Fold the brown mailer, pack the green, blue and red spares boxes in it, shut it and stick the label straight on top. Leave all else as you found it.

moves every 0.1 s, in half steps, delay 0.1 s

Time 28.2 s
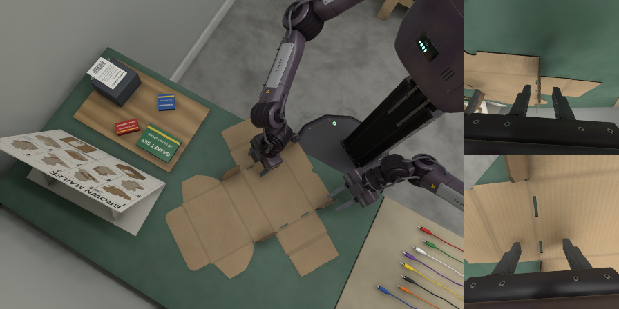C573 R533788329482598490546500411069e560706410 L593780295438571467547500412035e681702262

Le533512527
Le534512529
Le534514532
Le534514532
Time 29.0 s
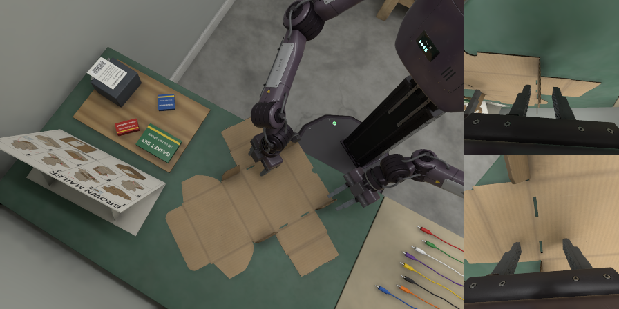C573 R534788329481598490546500411069e560706410 L593780295438571467547500412035e694707273

R499506503 L497500504499500503484
R499514503 L497500506
R497522504 L495500507500500500500
R497526506 L495500507
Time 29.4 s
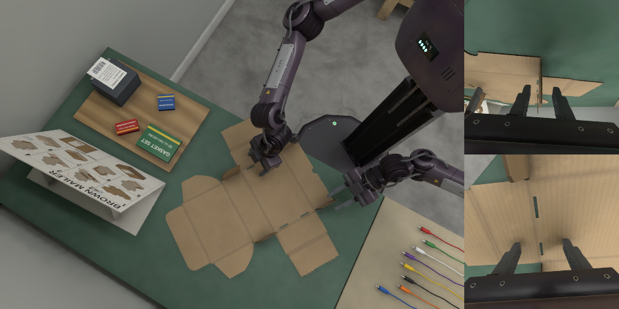C573 R533790329481598491546500411069e560706410 L592781295437570467547500412035e694708274

R497522506
R497518506
R497520506
hold
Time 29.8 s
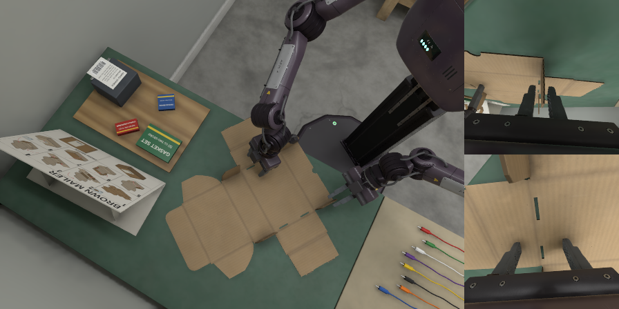C573 R533792329481598490547500412069e561706409 L592781296437570467547500412019e694708274

hold
L497498502500500500480
R497520506500498500500
hold
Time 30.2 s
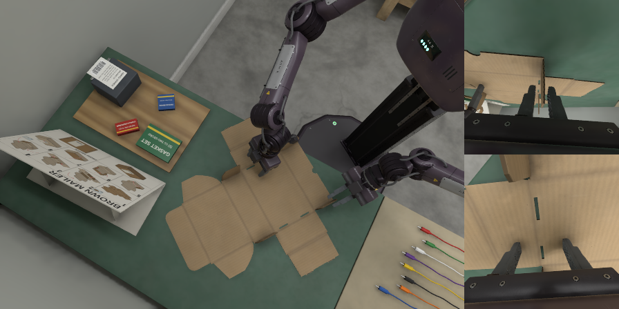C573 R533792329482598490547500412069e561706409 L592781296437570467547500412019e693709274

hold
hold
L500500500
hold
hold
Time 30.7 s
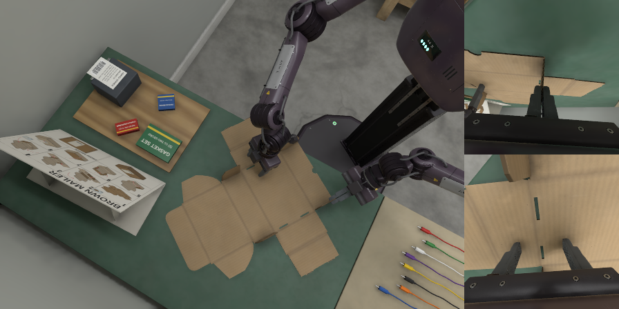C573 R533792329482598490547500412069e560706409 L592781296437570467547501412001e693709274

L494496497505500488507
L488492495511502478500
L485492494513502474500
L483492494513502474500e507506512
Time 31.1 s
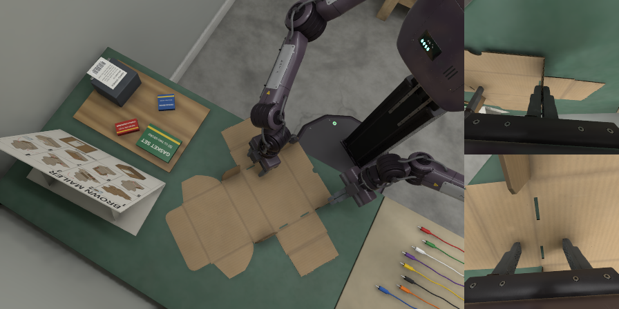C573 R533792329482598490547500412069e560706409 L591779296445578472547501412002e693707272

L481490495514502472500e516534553
L477488492514500472500e510562600
L478488489513498474500e490576638
L480490488514498476500e461574652
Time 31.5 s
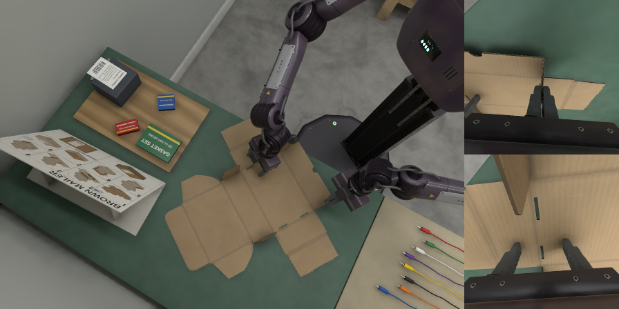C573 R532792329481598490546500411069e560706409 L587777294464591480546499411002e695714283

L480492488515498473500e422562648
L479492487517498470500e390544632
L475494489518498467500
L470496487518500467500
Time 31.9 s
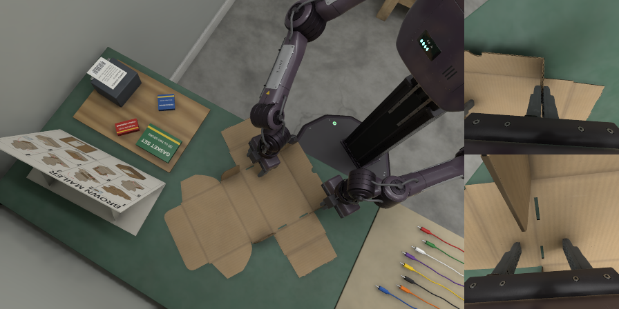C573 R532792329481598490546499411069e560706409 L584776291485599492547500412002e679728316

L467498486516500471500
L462504485511500483500
R502520508 L458510482505500493500
L457516480501498502507
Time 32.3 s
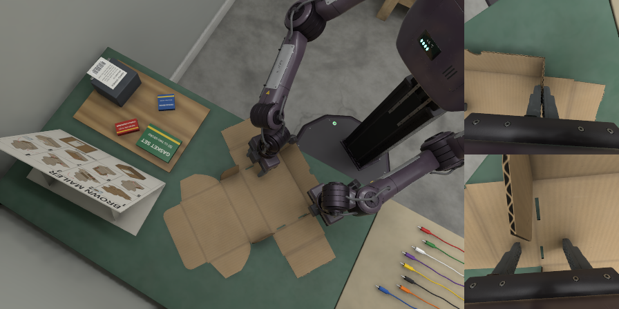C573 R532792329481598490546499411069e560706409 L578776288505600503546500411003e656728322

L457524480
R502520508498498505500 L461530483497498504500
R502520508493498513500 L464534485
R502522508489498522500 L474532490
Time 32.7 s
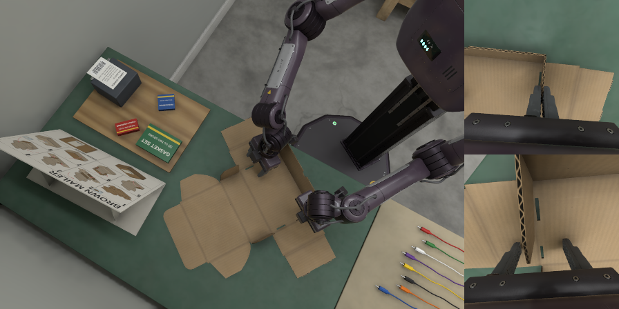C573 R532792329478597488546500411069e561706410 L570780284505600503546500411003e648727316

R502524508487498526500 L483526494
R502524508488498523500 L489520497
R503526510493498516500 L496514500498500501533
R503526510497498506500
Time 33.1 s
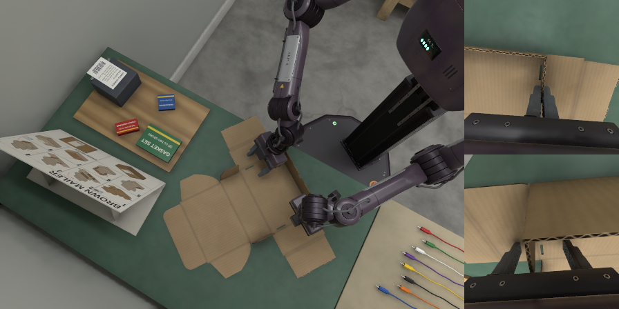C573 R532792329460589479546500411069e560706419 L567783283505600503547500412010e646726312

hold
L498498501
L496498500
L476498490499500503500
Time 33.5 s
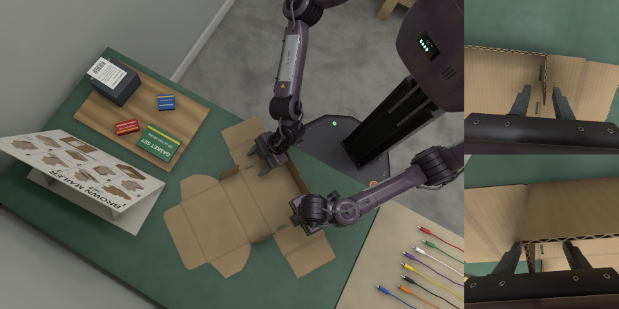C573 R532792329460589479546500411069e560706420 L566784283505600502547500412036e647726311

L452498476
L427496463498500505500
L410494454497500506500
L404494451495500507500
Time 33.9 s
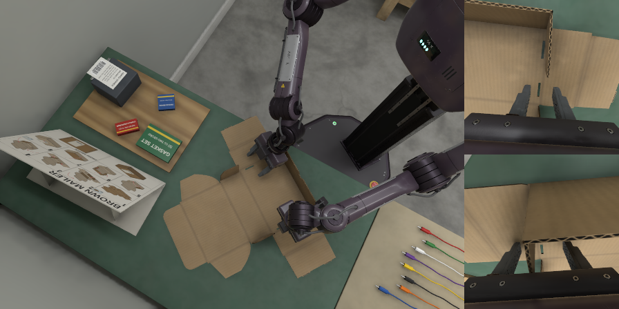C573 R532792329460589479546500411069e560706420 L554784276502600501547500412036e639723306

L407494451496500509500
L425494459
L446494473497500504500
L471496489497500504500
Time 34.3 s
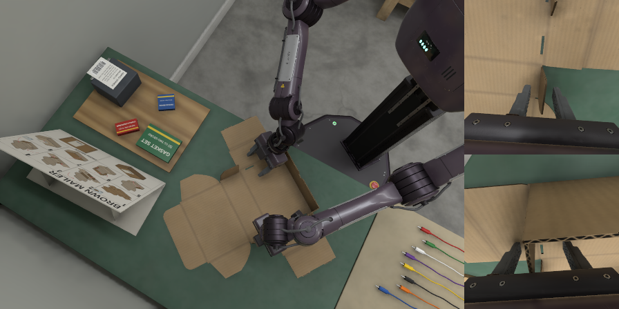C573 R532792329460589479546500411069e560706421 L536783267498600499547500412036e622711295

L492498498
hold
hold
L501500502500500500464
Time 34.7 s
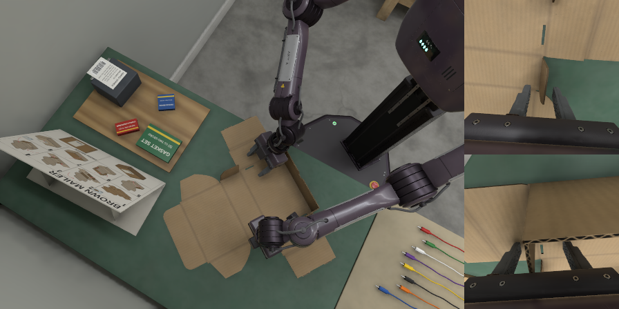C573 R532792329460589479546500411069e560706421 L534782266496600498547500412036e619708294

hold
hold
hold
hold
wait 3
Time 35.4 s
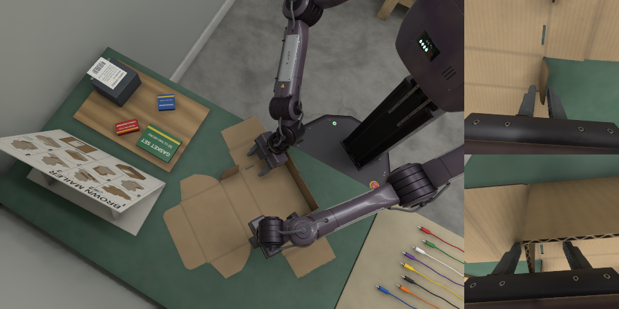C573 R532792329460589479546500411069e560706421 L534782266496600498547500412011e619708294

hold
hold
hold
hold
L506496499493498508507
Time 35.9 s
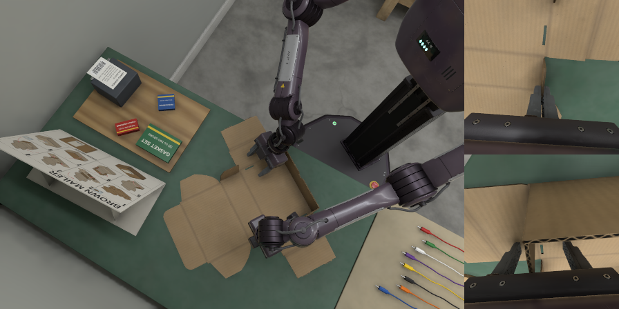C573 R532792329460589479546499411069e560706420 L534782266496600499546501411002e619708294

L512490500487498521500
L517484502480498534500
L522480502477496540500
L524480505474498544500
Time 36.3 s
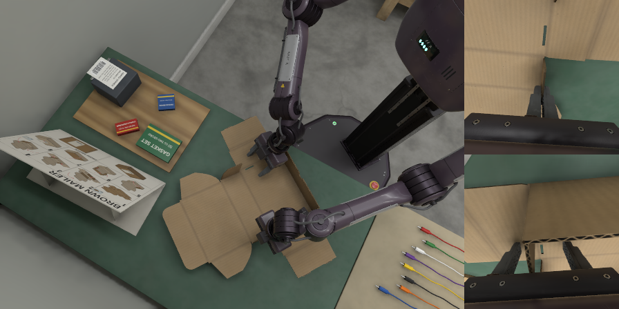C573 R532792329460589478547499412069e560706420 L536780267478597489546500411002e631717296

L523480508475498546500
L525484511475498546500e615506452
L528486514478500542500
L533492518486500528500
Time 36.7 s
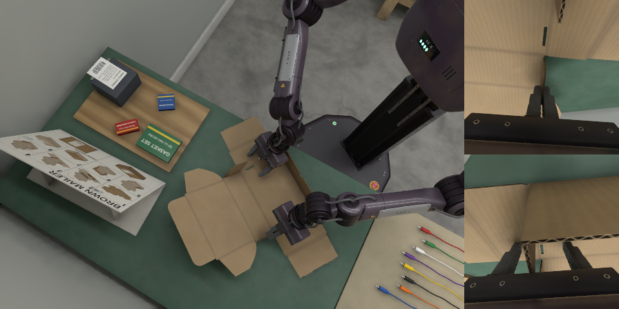C573 R532792328461589478548499412069e560706421 L542777269448581472547500412002e657723290

L537496521493500513500
L538504527497502504500
L540512530
L536518532
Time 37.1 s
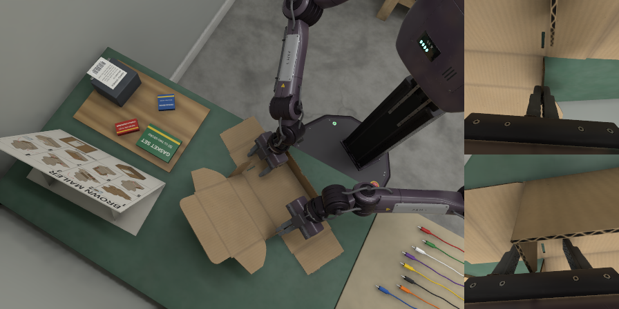C573 R533792328461589478548500412069e560706421 L549776272440573467549500413003e670722286

L537524534503506496507
L536536532502506495500
L534542532
R500524509 L526544527
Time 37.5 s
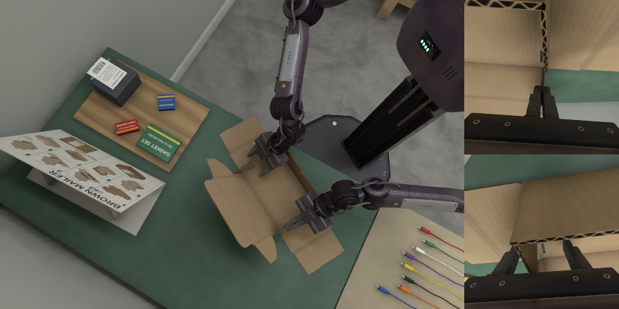C573 R533792328460589478548500412069e560706421 L556779276439572467549501413003e676721286

R500520509 L515536519
R500516509499502503500 L507526512
R500510509e495496503
R502508508
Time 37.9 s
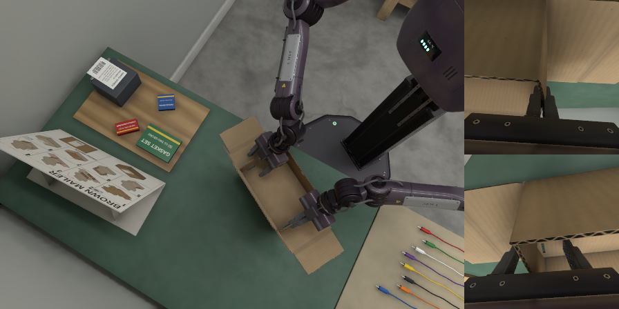C573 R533791329460589478548500412069e560706421 L559784278440573468548500412003e679721286

R501506506497500504500
R504504507
L500508504501502497507
hold
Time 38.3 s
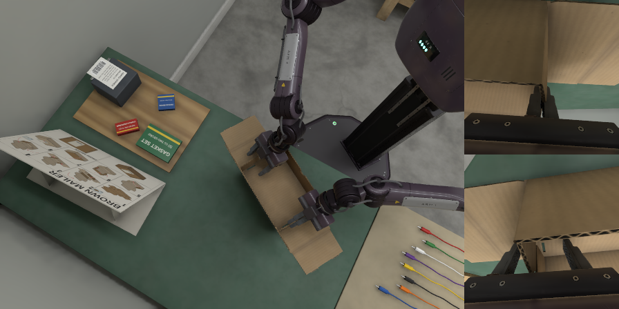C573 R532791329459589478547500412069e559705421 L559784278440573468547500412002e679721286

R502506503
hold
hold
L502508503
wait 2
L502508503499500498490
L502508503501500497500
